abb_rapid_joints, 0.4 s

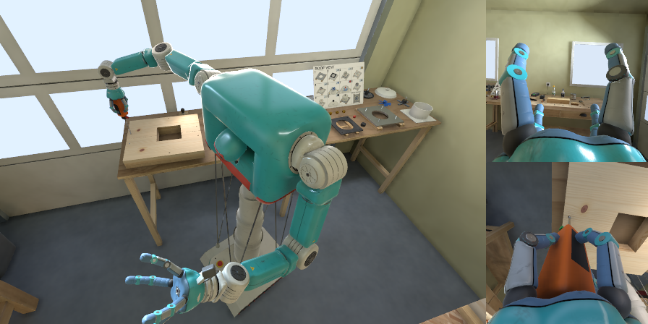R joints 19 94 -37 60 -76 74 32, 320 -749 224, 3 -2 -100, -51 86 -3, 35, tips 0 -24 122, 25 0 121, 0 24 121, -23 0 121. L joints 5 11 3 117 -81 10 -122, 513 282 419, 83 -24 51, -55 -52 65, 126, tips 0 73 123, 73 0 123, 0 -73 123, -73 0 123. Torso joints 616. Base. Camera 444 493 910, -44 -56 -70, -81 59 3
T_ROB_R: MoveAbsJ [19.0,93.6,-37.0,60.1,-76.5,73.8,31.6], vmax, fine, tool0;
T_ROB_R: g_MoveTo 34.7;
T_ROB_R: Set_thumb [0.0,-23.6,121.6];
T_ROB_R: Set_index [24.7,0.0,120.8];
T_ROB_R: Set_middle [0.0,24.5,121.0];
T_ROB_R: Set_ring [-23.5,0.0,121.4];
T_ROB_L: MoveAbsJ [5.1,10.7,3.3,117.0,-80.8,10.4,-121.6], vmax, fine, tool0;
T_ROB_L: g_MoveTo 126.1;
T_ROB_L: Set_thumb [0.0,72.7,123.1];
T_ROB_L: Set_index [72.8,0.0,123.1];
T_ROB_L: Set_middle [0.0,-72.8,123.1];
T_ROB_L: Set_ring [-72.8,0.0,123.1];
Set_torso [616.4];
Set_base [0.0,0.0,0.0];

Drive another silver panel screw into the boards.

T_ROB_R: MoveAbsJ [18.9,92.1,-37.5,59.1,-76.9,73.4,31.1], vmax, fine, tool0;
T_ROB_R: g_MoveTo 20.0;
T_ROB_R: Set_thumb [0.0,7.4,100.6];
T_ROB_R: Set_index [-16.3,0.0,89.8];
T_ROB_R: Set_middle [0.0,-16.5,90.0];
T_ROB_R: Set_ring [17.5,0.0,89.4];
T_ROB_L: MoveAbsJ [5.4,11.2,2.7,117.0,-81.5,9.6,-120.8], vmax, fine, tool0;
